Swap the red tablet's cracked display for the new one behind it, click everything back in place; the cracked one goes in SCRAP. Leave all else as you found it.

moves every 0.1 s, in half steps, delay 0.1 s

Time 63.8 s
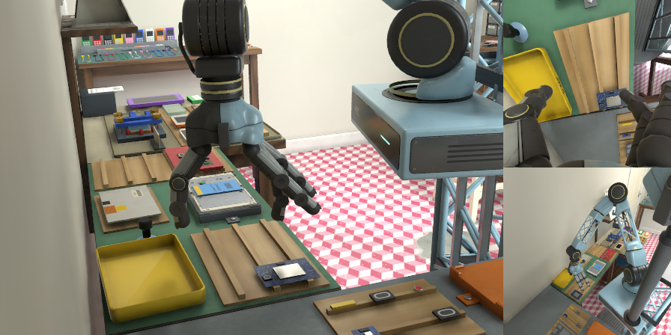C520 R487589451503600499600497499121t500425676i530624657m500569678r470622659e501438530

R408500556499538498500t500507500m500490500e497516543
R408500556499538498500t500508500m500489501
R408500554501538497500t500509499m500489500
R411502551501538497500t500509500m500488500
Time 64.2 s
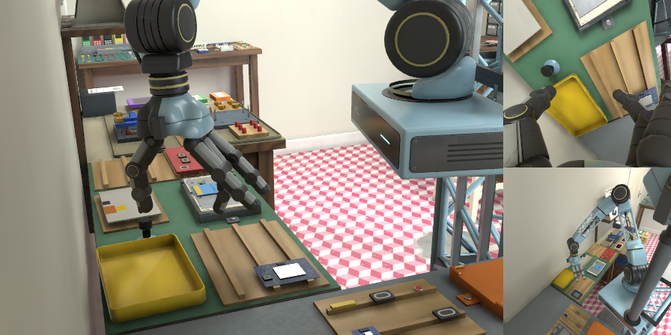C520 R468589463505600497596494471102t500432676i530624657m500557678r470622659e500442541

R421504548499530498500t500509500m500488500
R435508541500520500500t500509500m500488500
R458520526t500509500m500488500
R478528511t500509500m500488500
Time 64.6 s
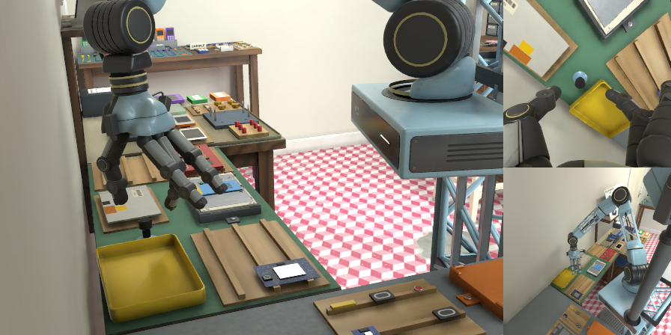C520 R452591472507600496588492453078t500442676i530624657m500543678r470622659e498446547

R494520502t500509500m500488500
R500508500t500510500m500494500
Rt500511500m500495500
Rt500512500m500496500
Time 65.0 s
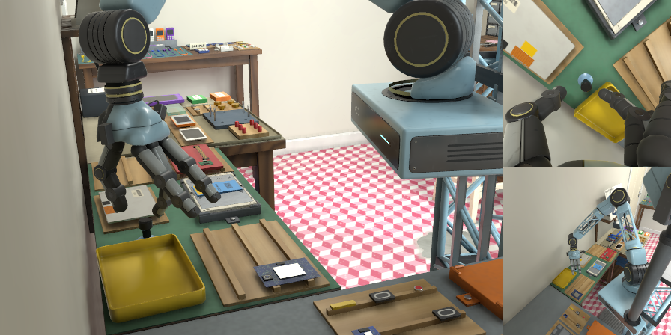C520 R451594473506600497588493454057t500452676i530624657m500531678r470622659e495448546

Rt500512500
Rt500512500
Rt500501499m500497499
Rt500505498i500497503m500490497r500501499
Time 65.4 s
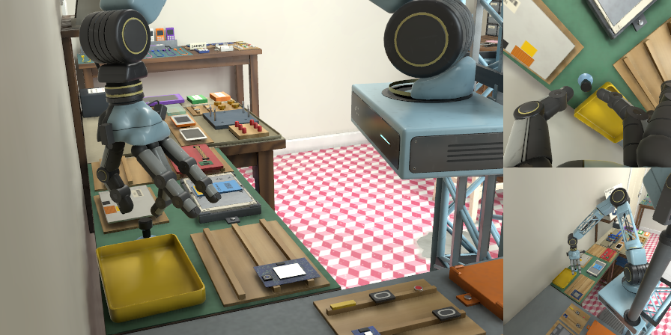C520 R451594473506600497588493454040t500464676i530624657m500528678r470622659e495448546

Rt500503500i500501500m500501500r500503497
Rt500504500m500502501
R500502500t500503501
R501518504t500501500m500499500r500503497
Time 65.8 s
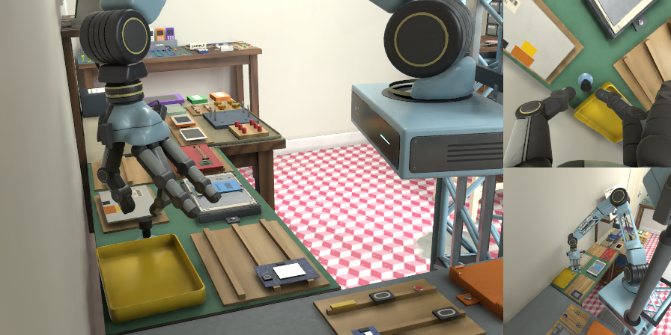C520 R451594473506600497588493454036t500467676i530624658m500526678r470622660e495448546

R504538505t500507498i500498502m500489496r500500499
R504546505t500502500i500501499m500501500r500503497
R501540502r500503497e477526501
R500532500r500503497e482522502
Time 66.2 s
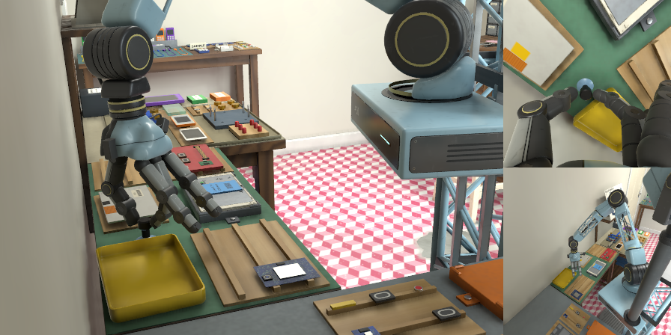C520 R451602474506600497588493454028t500471675i530623659m500522677r470619662e492451545

R500522500i500502498r500503497e487514498
R502512499r500503497e494504495
R500504500i500503497r500503497
hold
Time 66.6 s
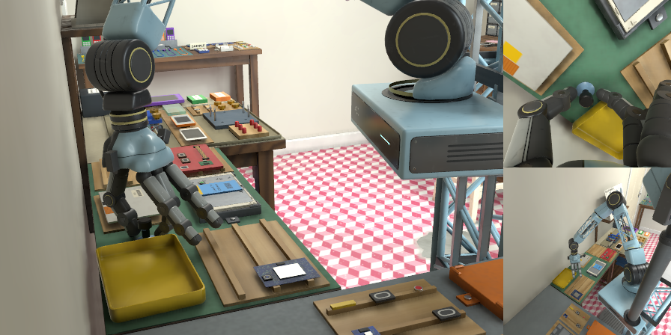C520 R451606473506600497588493454034t500470676i530622659m500527678r470617663e489454545

hold
Rt500501500i500502498m500499500r500509492
Rt500504500m500495500
hold
Rt500504500i500503497m500495500
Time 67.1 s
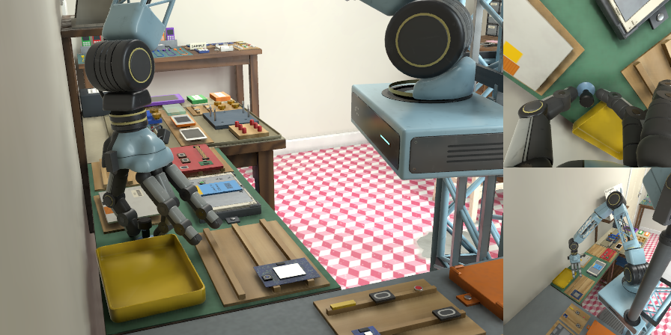C520 R451606473506600497588493454030t500472676i530622660m500525678r470619662e489454545

Rt500504500m500495500
Rt500504500m500495500
Rt500504500m500495500
Rt500504500m500495500r500504496
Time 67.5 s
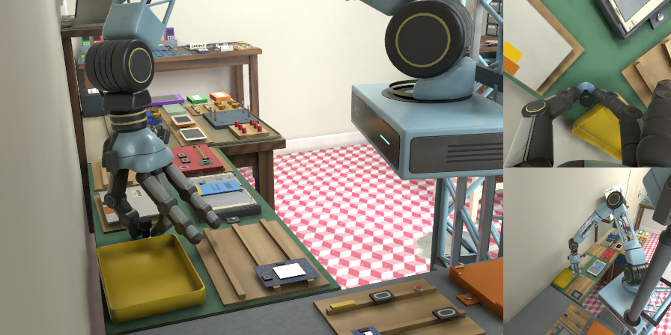C520 R451606474506600497588493454020t500476676i530621660m500519678r470621661e489454545

Rt500504500m500495500
Rt500504500m500495500
Rt500504500m500495500
Rt500506498i500503497m500489496r500504496
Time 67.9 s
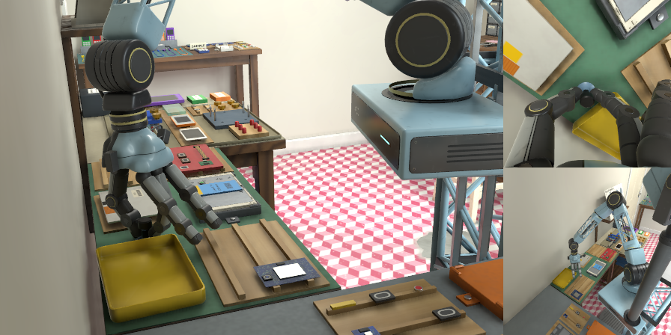C520 R451606474506600497588493454012t500480676i530621660m500515678r470620661e489454545

Rt500520490i500499500m500468482r500501499
Rt500533481i500496503m500452465r500498502
Rt500536479i500494505m500449461r500495504
R500494500i500495504r500494505
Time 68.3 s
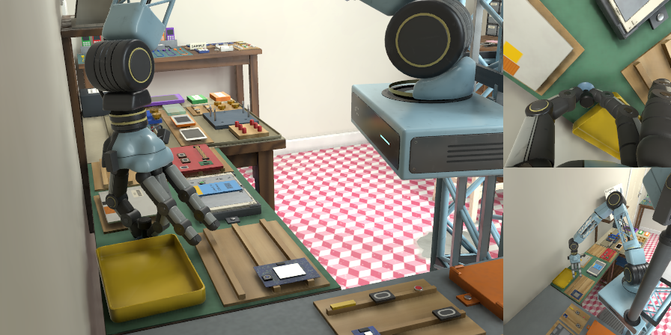C520 R451606474506600497588493454009t500480676i530615665m500512677r470617664e489454545

R500488500i500496503m500450463r500493505
R500478500i500496502
R503468501i500497502r500497502
R504452505500504500500
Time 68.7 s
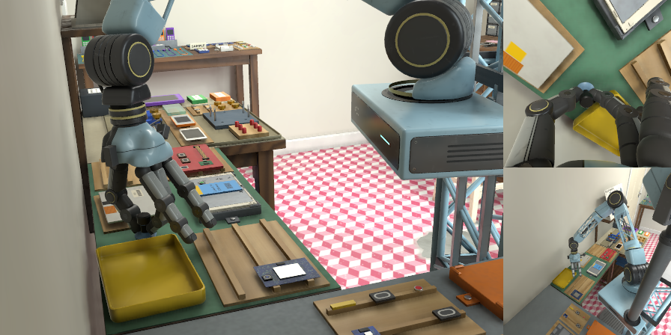C520 R451603474506600497588493454009t500480676i530609670m500512677r470607671e491453546

R509446514500508500500i500495503r500501499
R529458546499526498500i500496502
R551478576499546498500
R563494596500558500500i500497502
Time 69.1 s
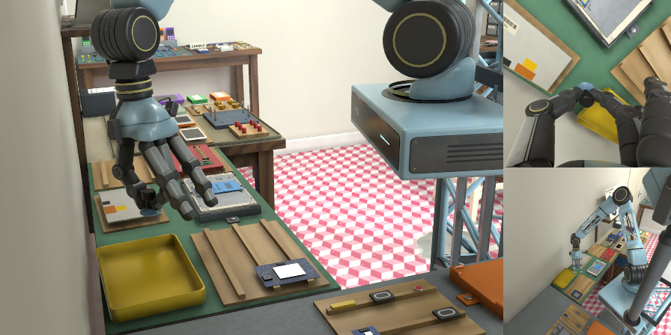C520 R455594480506600496582493443009t500480676i530605672m500512677r470604673e499446548

R566500599500560500500i500495503
R566504597499558498500
R564504598499556498500i500498501e574460517
R557504589500550500500e567466513
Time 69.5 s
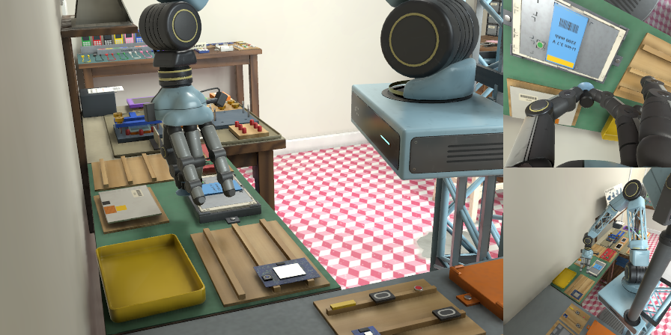C520 R469594500503600493551493414009t500480676i530601674m500512677r470603673e516434552

R551502576502542499500
R539502559501524497500
R528502544
R516502524
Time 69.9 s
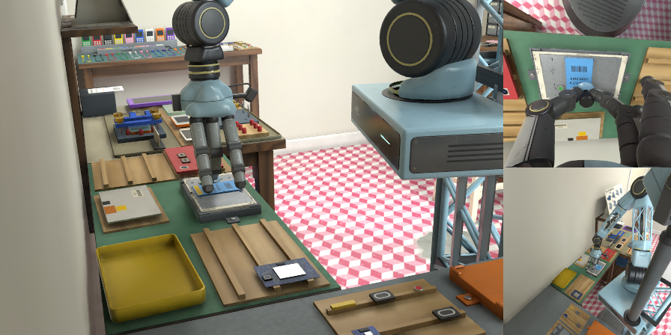C520 R478594514502600493528493404009t500480676i530601674m500512677r470603673e529428554

hold
hold
hold
Ri500508494r500509494
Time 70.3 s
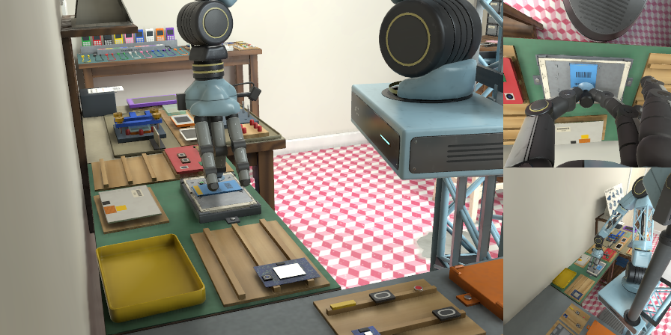C520 R480594516502600493528493404009t500480676i530601674m500512677r470603673e530428555

Ri500518487
Ri500521486r500509494
Ri500517487r500509494
Ri500511491r500509493
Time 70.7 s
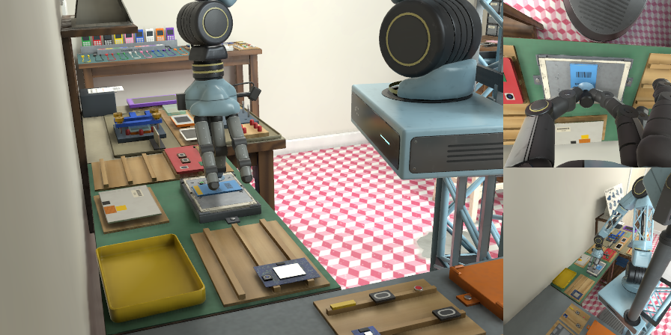C520 R480594516503600493528493404009t500480676i530618662m500512677r470609670e530428555

Rr500509493
Rr500512490
Rr500511491
hold
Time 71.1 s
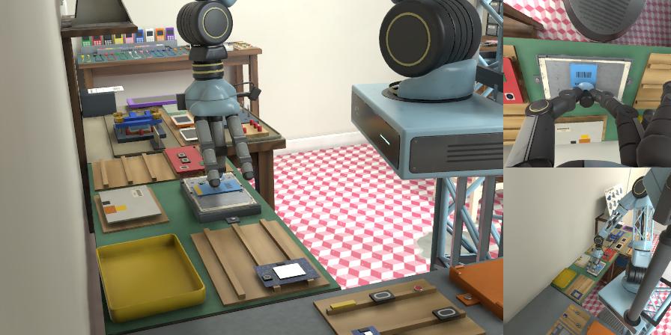C520 R480594516503600493528493404009t500480676i530626655m500512677r470621660e530428555

hold
R504514499503500501500
R507530496507500502500
R506532494
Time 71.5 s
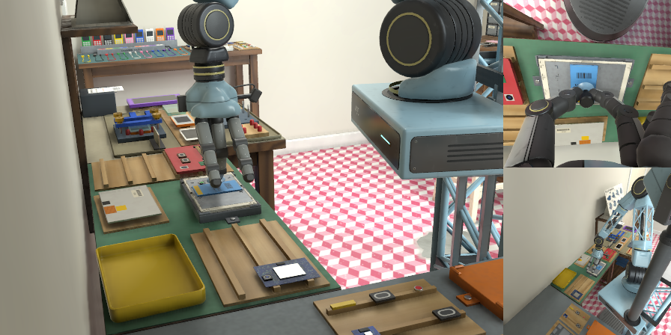C520 R480596516502600494528494404009t500480676i530626655m500512677r470625657e529428554

R503524497503500501500
R503512501
R501508502
R501500502
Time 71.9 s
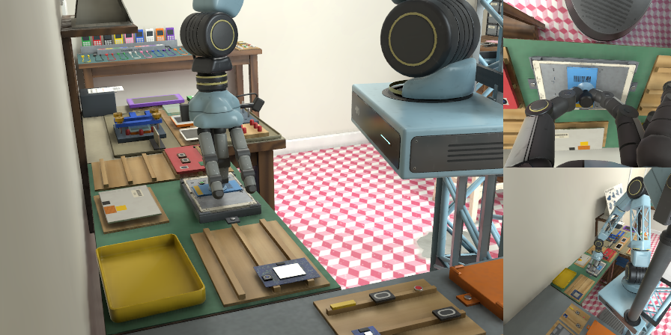C520 R481599515501600496528496404009t500480676i530626655m500512676r470625657e525429550

R501492502
R499482503
R495476504
R488476510
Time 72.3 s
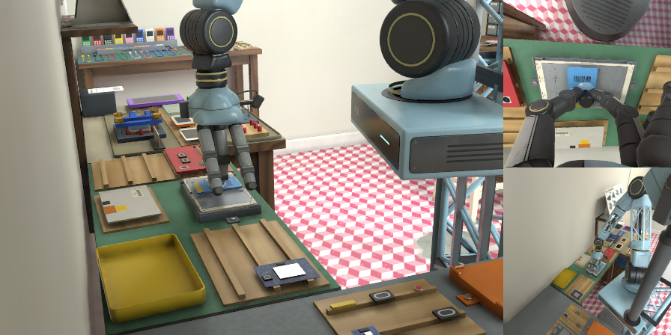C520 R480597516501600496528496404009t500480676i530626655m500512677r470625657e527428551

R483482514
R486488510
hold
hold
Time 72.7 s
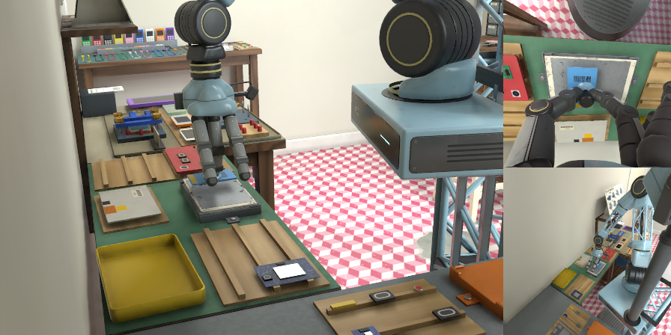C520 R478594518501600496528496404009t500480676i530626655m500512677r470625657e530427552

hold
R474500518
R449498537
R427498554
R420498560
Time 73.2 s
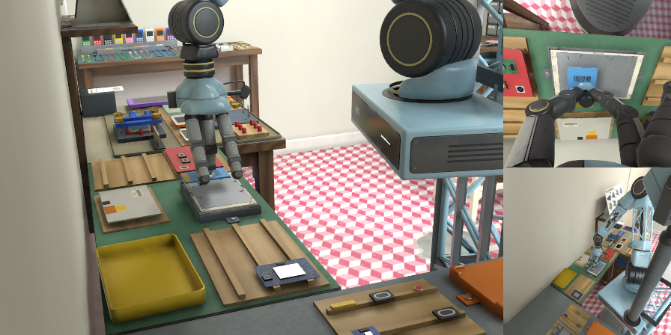C520 R473594521501600496528496404009t500480676i530626655m500512677r470625657e529429555

R416496561
R415496562e479538546
R414496560e478540543
R416498560e474540539
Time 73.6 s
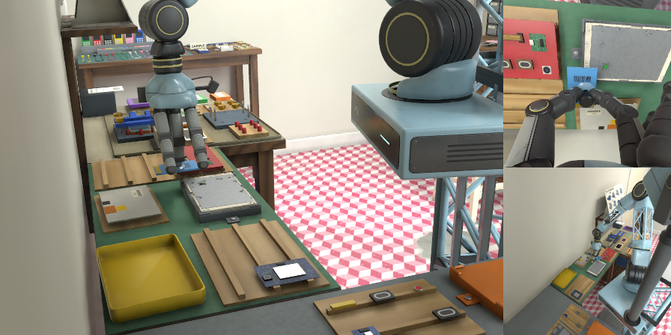C520 R456593534502600496528495404009t500480676i530626655m500512677r470625657e524436566

R420504558e471540534
R429512554e467542529
R449530537e467540521
R472544519e468534512
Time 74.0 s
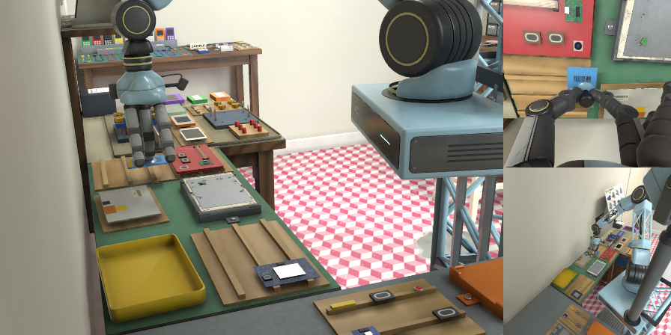C520 R439594546502600495528495404009t500480676i530626655m500512677r470625657e518446574

R491544505e474524504
R498532501e482514502
R502516499e491504499
Re496504499
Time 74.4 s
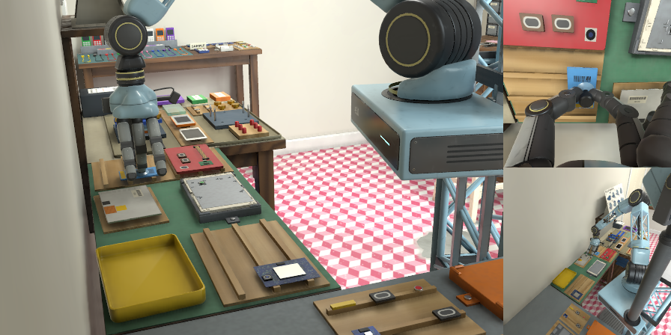C520 R436602549502600496528495404009t500480676i530626655m500512676r470625657e513451576

hold
hold
R499510504486500496500
R499510509472500490500
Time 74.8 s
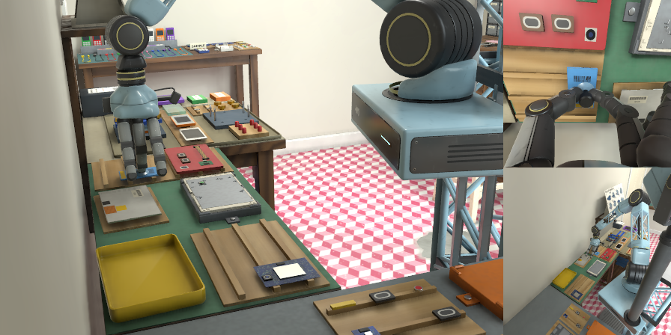C520 R436602549501600496528496404009t500480676i530626655m500512676r470625657e513451576

R498510513463500488500
R499512511463500488500
R500512506474500491500
R501510502
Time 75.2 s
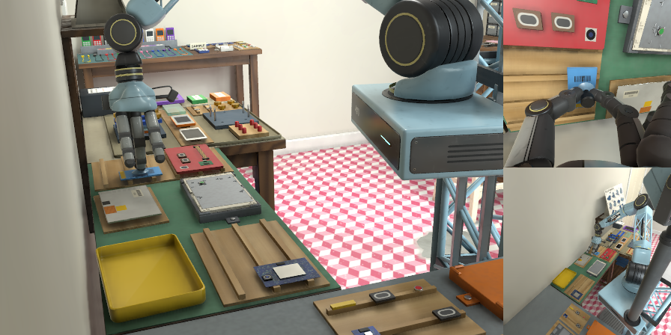C520 R435601550507597476528475407007t500482674i530626655m500512677r470625657e518462591

R503498497
R503484497
R506464494503500501500
R515452487511500503500
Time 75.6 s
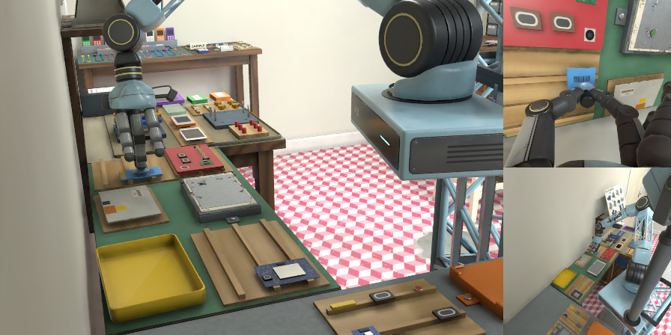C520 R435600550509595471527469409007t500483674i530626655m500512677r470625657e519465594

R541464464518500505500
R567484446523500507500
R584498434526500509500
R586500432525500507500e512412398
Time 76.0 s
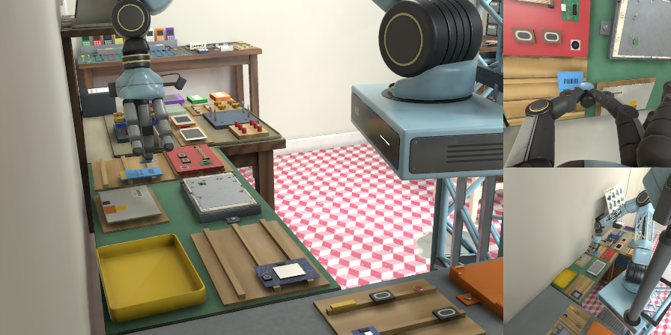C520 R443593544505598482528481406007t500483674i530626655m500512677r470625657e523450583

R584504434518500505500e511430409
R585504436511500503500e512446425
R585504436e515458441
R581504437
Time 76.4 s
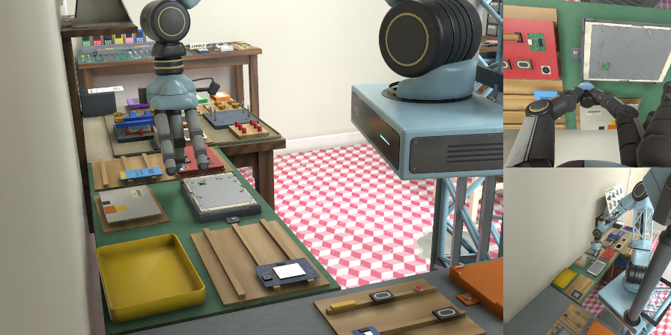C520 R461594531501600496528496404007t500483674i530626655m500512677r470625657e526434563

R573506446
R563504453
R548502464
R534502475
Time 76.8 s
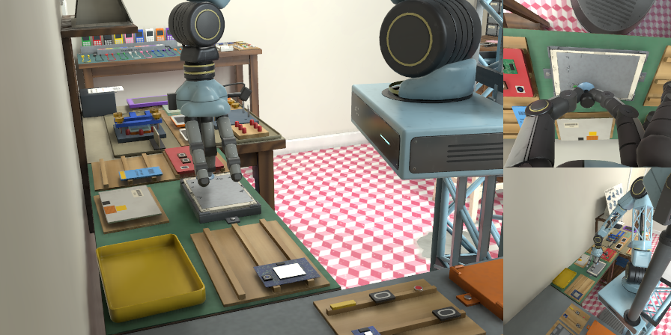C520 R476595519501600497528497404007t500483674i530626655m500512677r470625657e529428553

R519502486
hold
hold
hold
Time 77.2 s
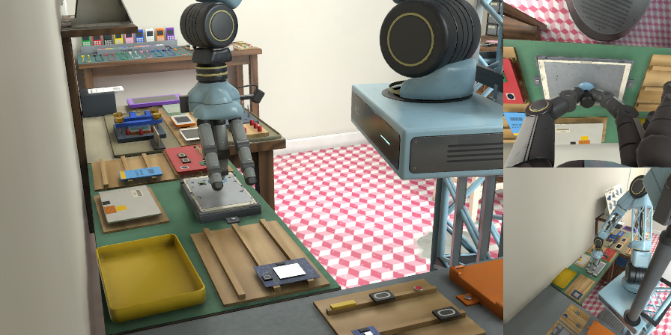C520 R481595515501600497528497404007t500483674i530626655m500512677r470625657e529426550

hold
hold
hold
R501516502
R501530504497500499500
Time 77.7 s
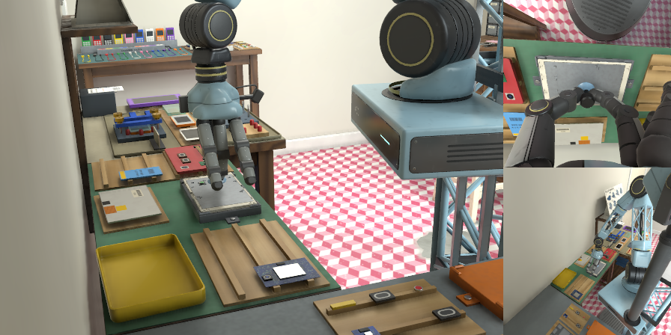C520 R480595516501600496528496404007t500483674i530626655m500512677r470625657e529426550

R501534502
R501524502
R502512499
R500508500
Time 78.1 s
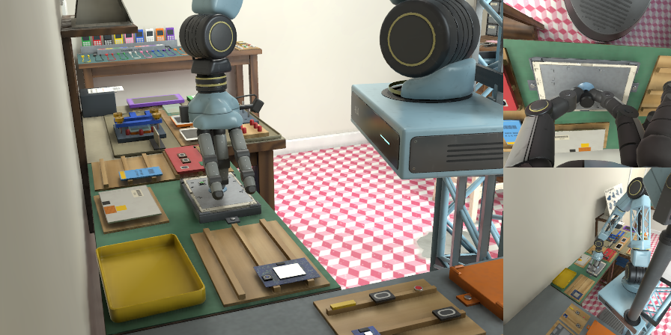C520 R481600516502600495528495404007t500482674i530626655m500512677r470625657e524430552

R500502500
R500494500
R501484497
R502476493
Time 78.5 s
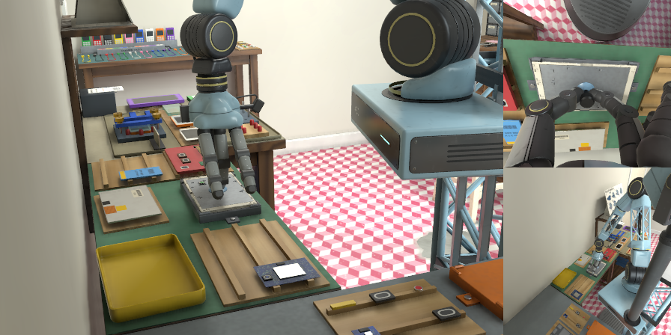C520 R481600516502600495528494404007t500482674i530626655m500512677r470625657e525429552

R502476485
R502482480
R502490485
hold
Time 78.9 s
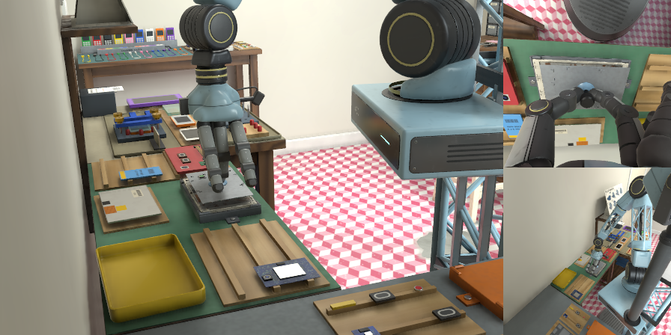C520 R481596513502600495528495404007t500482674i530626655m500512677r470625657e528427550

hold
hold
hold
R505498469
